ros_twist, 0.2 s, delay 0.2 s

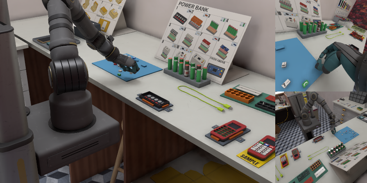R 473 220 33, 44 20 -87, 42 -91 0, 0, tips 15 29 90, 15 47 92, 5 37 58. Base. Camera -417 -909 640, 57 70 -44, 77 -63 0

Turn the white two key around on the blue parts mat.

twist: {linear: {x: -0.006, y: -0.197, z: 0.034}, angular: {x: -0.07, y: 0.23, z: 0.38}}
gripper: {position: 0.001}
thumb: {thumb_x: 0.000, thumb_y: 0.000, thumb_z: 0.000}
index: {index_x: 0.000, index_y: 0.000, index_z: 0.000}
middle: {middle_x: 0.000, middle_y: 0.000, middle_z: 0.000}
cmd_vel: {linear: {x: 0.000, y: 0.000}, angular: {z: 0.00}}
